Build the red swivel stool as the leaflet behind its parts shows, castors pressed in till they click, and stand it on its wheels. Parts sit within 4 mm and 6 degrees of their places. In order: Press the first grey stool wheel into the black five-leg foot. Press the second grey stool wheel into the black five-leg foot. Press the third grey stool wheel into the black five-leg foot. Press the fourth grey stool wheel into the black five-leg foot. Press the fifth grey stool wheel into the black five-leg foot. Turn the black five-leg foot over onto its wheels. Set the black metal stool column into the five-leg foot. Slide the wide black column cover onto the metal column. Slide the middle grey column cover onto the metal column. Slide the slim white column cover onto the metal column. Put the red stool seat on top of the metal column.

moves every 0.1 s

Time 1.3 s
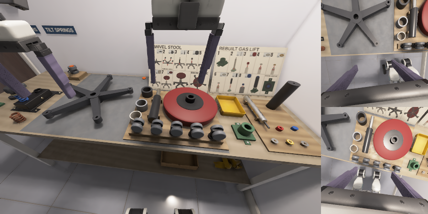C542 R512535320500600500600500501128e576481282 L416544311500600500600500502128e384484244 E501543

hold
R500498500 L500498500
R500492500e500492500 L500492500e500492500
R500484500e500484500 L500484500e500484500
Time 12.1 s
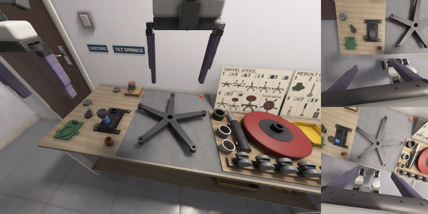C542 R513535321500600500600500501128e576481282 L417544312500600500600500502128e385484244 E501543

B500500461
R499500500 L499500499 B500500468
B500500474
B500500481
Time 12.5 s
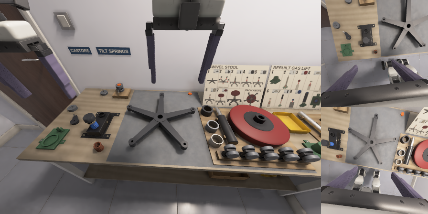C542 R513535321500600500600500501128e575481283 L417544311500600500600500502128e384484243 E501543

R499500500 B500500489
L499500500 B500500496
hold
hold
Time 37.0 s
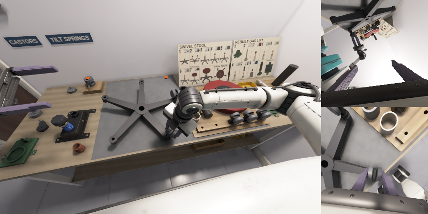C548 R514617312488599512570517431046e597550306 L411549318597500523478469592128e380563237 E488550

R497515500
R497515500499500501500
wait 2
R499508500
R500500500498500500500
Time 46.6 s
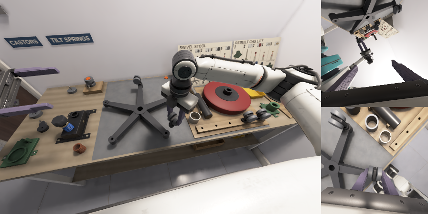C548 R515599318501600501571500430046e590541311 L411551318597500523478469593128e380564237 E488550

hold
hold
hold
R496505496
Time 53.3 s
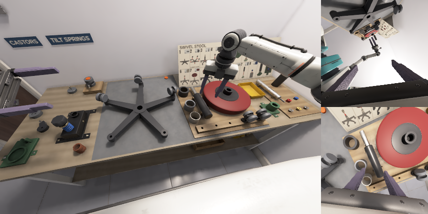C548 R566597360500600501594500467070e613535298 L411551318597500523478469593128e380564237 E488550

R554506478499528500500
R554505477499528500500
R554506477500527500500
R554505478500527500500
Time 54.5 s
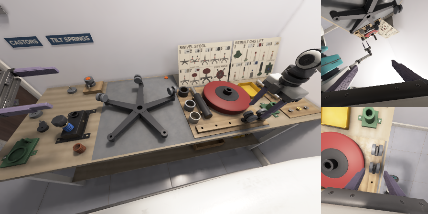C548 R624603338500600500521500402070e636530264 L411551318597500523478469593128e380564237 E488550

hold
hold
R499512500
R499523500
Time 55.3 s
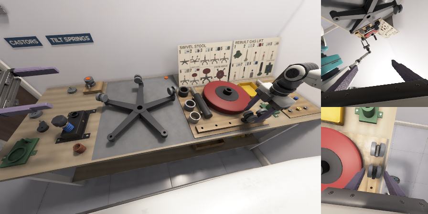C548 R624616338500600500521500402070e635531265 L411551318597500523478469593128e380564237 E488550

R500511500500499499460
R500504500500500499460
hold
R500500500500500500460
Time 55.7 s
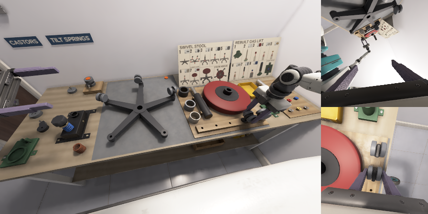C548 R624619338501600500521500402046e635532266 L411551318597500523478469593128e380564237 E488550

R500500500500500500460
R500500500500500500490
R500500500500500500490
R500500500500500500490
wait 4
R500483500
R499466500
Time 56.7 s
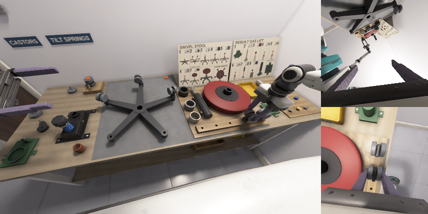C548 R624616338501600500521500402046e635531265 L411551318597500523478469593128e380563236 E488550

R490455498500499500500
R478456496500497501500
R462470495499494500500
R450487493499492500500
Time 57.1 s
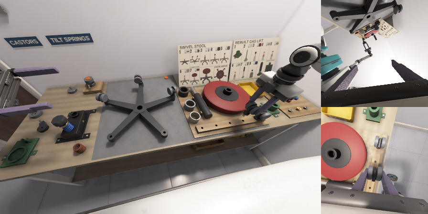C548 R612599336501600500528500404046e636530264 L411551318597500523478469593128e380564237 E488550

R443497492499492500500
R442499491500492501500
R442500491500491501500e493502520
R442500491499491501500e491502524
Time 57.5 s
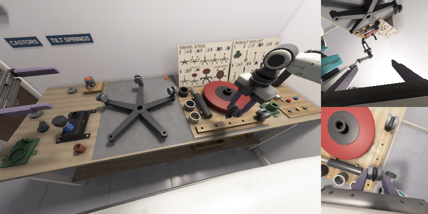C548 R587599331501600500540500408046e633532271 L411551318597500523478469592128e380564237 E488550

R442500492500491501500
R442500491500492501500
R442500491500492501500
R442500492499491501500
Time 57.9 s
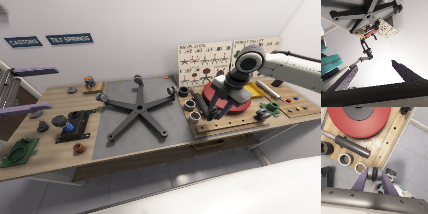C548 R561598327500600500551500414046e625534284 L411551318597500523478469593128e380564237 E488550

R442500492499491501500
R443500491500492501500e466505536
R443500491500492500500e464501535
R443499492500491500500
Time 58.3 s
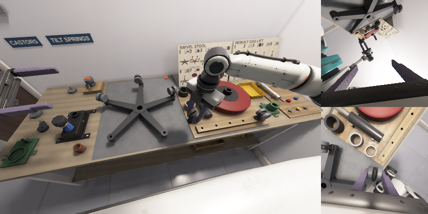C548 R536598322501600499562499422046e610536300 L411551318597500523478469593128e380564237 E488550

R444500492500491501500
R447500492500492501500
R457500493500494501500
R469499495500496501500
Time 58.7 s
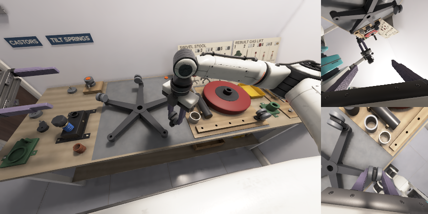C548 R515598319501600499570499429046e591538311 L411551318597500523478469593128e380564237 E488550

R484500498500498501500
R495500500
hold
hold
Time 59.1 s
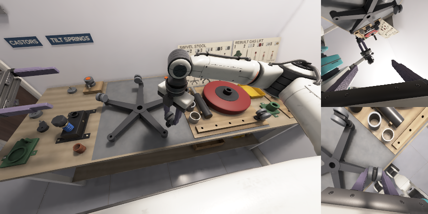C548 R513598319500600499571500429046e587538312 L411551318597500523478469593128e380564237 E488550

R496504495500499500500
R491509491501499500500
R489510490
R490510491
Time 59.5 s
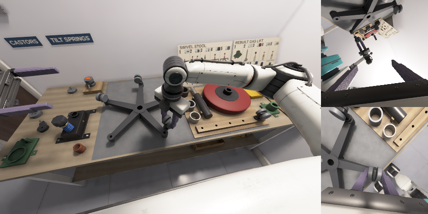C548 R509602315500600500571500430046e585540313 L411551318597500523478469593128e380564237 E488550

R494512494
R498514498
R500515500
R500515500
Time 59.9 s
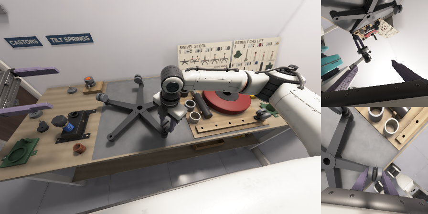C548 R508607314500600500571500430046e583543313 L411551318597500523478469593128e380564237 E488550

R502514498503500502500
R503512496505500504500
R504513495505500505500e514503494
R504514496505500505500
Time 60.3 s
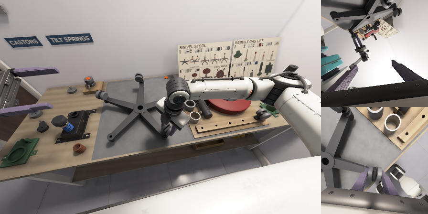C548 R509614312494600507571510430046e588546311 L411551318597500523478469593128e380563237 E488550

R504513497505500505500
R503513497505500504500
R500513498503500502500
R498512499
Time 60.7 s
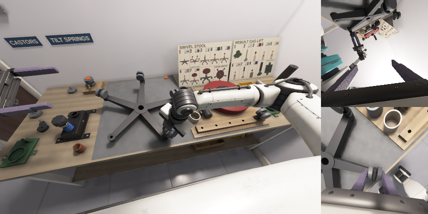C548 R510618312489598513570517431046e593548309 L411550318597500523478469592128e380564237 E488550

R497513500
R497516500
hold
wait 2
R497516500
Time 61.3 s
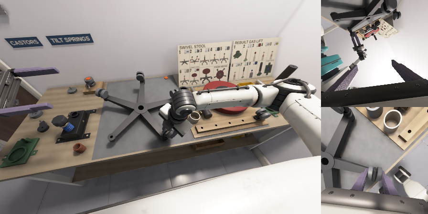C548 R510618312490598514570517431046e592549309 L411551318597500523478469592128e380564237 E488550

R497515500
R499508500
R500500500
R499492502496500498500
R497484504493500494500
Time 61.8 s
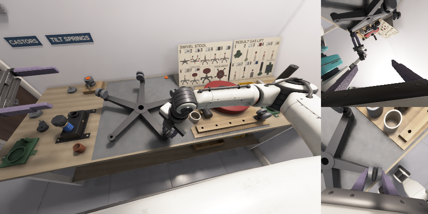C548 R510617312489599512571516431046e592548309 L411551318597500523478469593128e380563237 E488550

R495481506492500492500
R497483507493499493500
R509489508496495496500
R523496510499490499500
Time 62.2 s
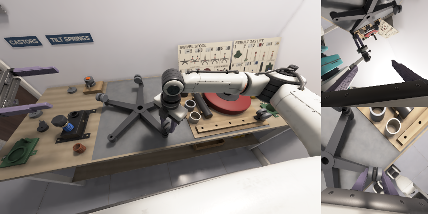C548 R510609315500600500575500434046e585544312 L411551318597500523478469593128e380563237 E488550

R534499517500484500500
R537499525500480500500e530490488
R533499534501477500500e524488490
R527499542501476500500
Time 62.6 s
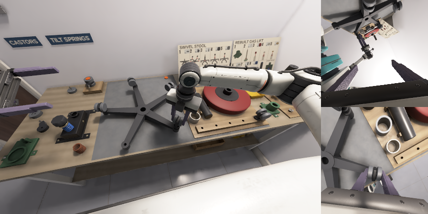C548 R524610325500600500591500459046e597540308 L411551318597500523478469592128e380563237 E488550

R518499547501475500500
R510499550501475500500
R502499551501475500500
R496499551502474500500
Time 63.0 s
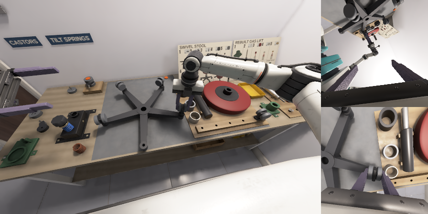C548 R529610344500600499600500490046e594539310 L411551318597500523478469593128e380563237 E488550

R489499550502474500500
R484499548501474500500
R479499545501475500500
R476499541502476501500
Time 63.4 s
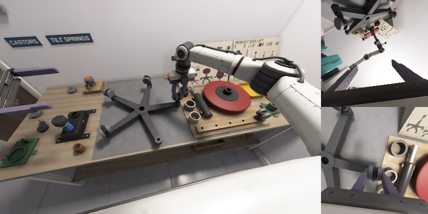C548 R524610368500600499595500532046e577539315 L411551318597500523478469593128e380563236 E488550

R478499533502480501500
R482500524501484500524
R488500513501491500500
hold
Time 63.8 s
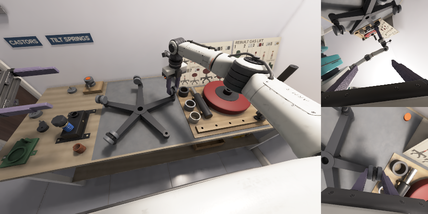C548 R517610379500600500585500552046e559538317 L411551318597500523478469593128e380563236 E488550

R497500500
hold
hold
hold
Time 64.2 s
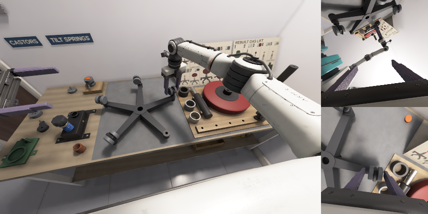C548 R516610379500600500585500553070e559538317 L411551318597500523478469593128e380563237 E488550

R500500500
hold
hold
R500482500
R502464499500501500500e506481502
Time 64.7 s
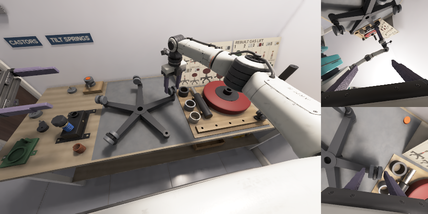C548 R516604379500600501585500553070e559537317 L411551318597500523478469593128e380564236 E488550

R514459495500506500500e522477501
R530467491499512500500
R545483487499519500500
R554498483500523501500
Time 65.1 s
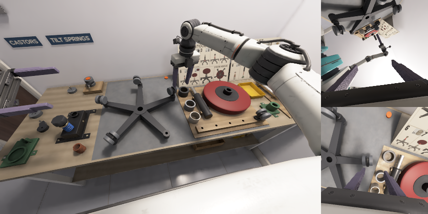C548 R531593375500600501594500533070e574530316 L411551318597500523478469593128e380564237 E488550

R558505481499525501500
R559505482499525500500
R558505482499525500500e548499477
R558505482499525500500
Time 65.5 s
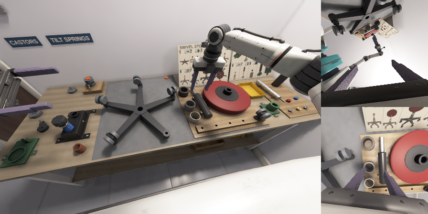C548 R557595367500600501600500495070e599532308 L411551318597500523478469593128e380564237 E488550

R558505482499525500500
R558505482499525500500
R558505482499525500500
R558505482500525500500
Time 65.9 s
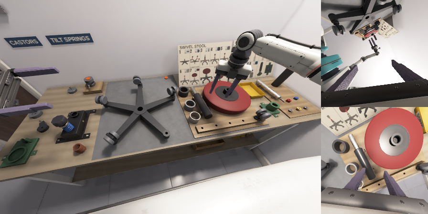C548 R583597360499600501591501458070e616532295 L411551318597500523478469593128e380564237 E488550

R558505482500525500500
R558505482499525500500
R558505482499525500500
R558505483500525500500
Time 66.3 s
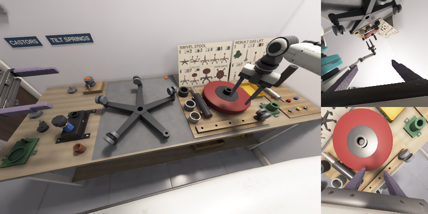C548 R609600353499600500568501427070e627532281 L411551318597500523478469593128e380564237 E488550

R558505482500524500500
R558504482500524499500
R556504482499524499500
R553504484500523500500
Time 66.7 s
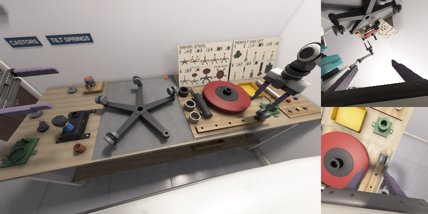C548 R634601346499600500537500407070e633531271 L411551318597500523478469593128e380564237 E488550

R543504487500519500500
R531503490500513499500
R516501495500507499500
hold
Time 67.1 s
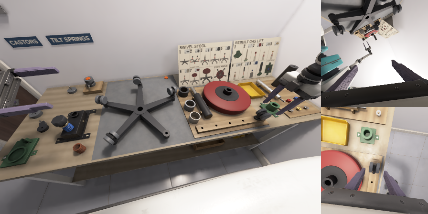C548 R645602342500600500521501402070e634531268 L411551318597500523478469593128e380564237 E488550

hold
hold
hold
R500512501
R500523501
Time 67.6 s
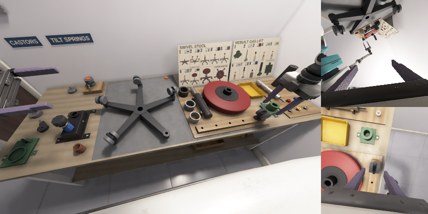C548 R645604343500600501521501402070e634531268 L411551318597500523478469593128e380564237 E488550

R500528500
R500527500
R500524500500499500500
R500519500499499500460
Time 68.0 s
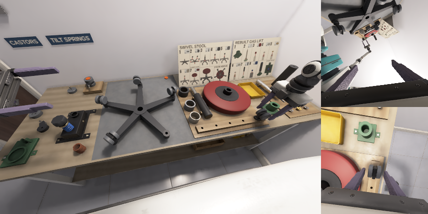C548 R645616343500600500521500402070e634533270 L411551318597500523478469593128e380564237 E488550

R500511500500500500460
R500505500500500500460
R500501500500500500460
R499500501500500500490
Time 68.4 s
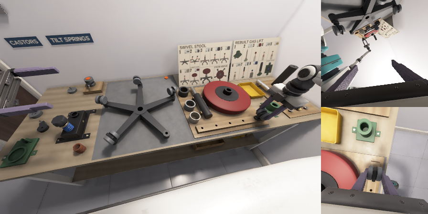C548 R645619343500600500521500402046e633534271 L411551318597500523478469593128e380564237 E488550

R499500501500500500490
R500500500500500500490
hold
hold
R500500500
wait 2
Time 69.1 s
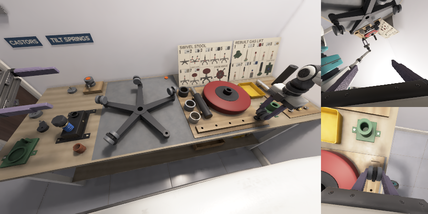C548 R645619343500600500521500402046e633534271 L411551318597500523478469593128e380564237 E488550

R500482500
R498464500
R488454498500499500500
R475456495500497500500
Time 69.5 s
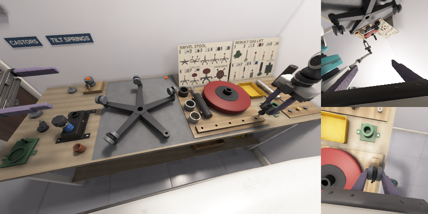C548 R641604342500600500523500403046e634531268 L411551318597500523478469593128e380564237 E488550

R459471493500495500500
R446488491500493501500
R441498490499492501500
R440500490499492501500
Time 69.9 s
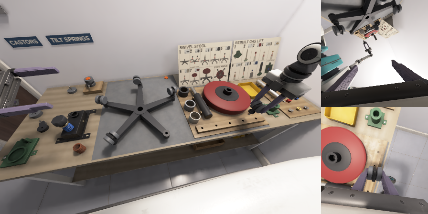C548 R618598338501600500533500406046e636530264 L411551318597500523478469593128e380564237 E488550

R439501490500492501500
R439501490500492501500
R439500490499492501500
R439500490499493501500
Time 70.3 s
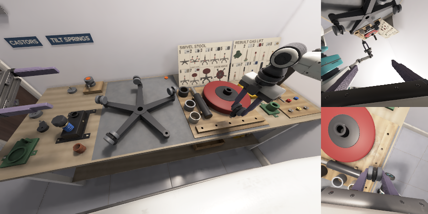C548 R595598333501600500543500410046e634531269 L411551318597500523478469593128e380564237 E488550

R439501490500493501500e489504526
R439501490500492501500
R440499490500492501500
R440500490499492501500
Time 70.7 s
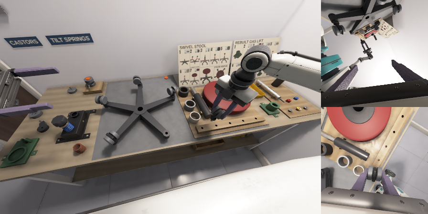C548 R566598327500600500554500416046e628534281 L411551318597500523478469593128e380564237 E488550

R440500490500492501500
R440500490500492500500e467507539
R440500490500493500500e464505538
R440500490500493501500
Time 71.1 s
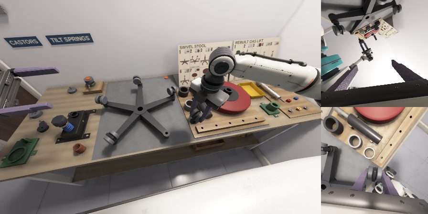C548 R540598322501600500563500422046e613537298 L411551318597500523478469593128e380564237 E488550

R442500490500492501500
R445499491500493501500
R455499493500495501500
R468500495500496501500
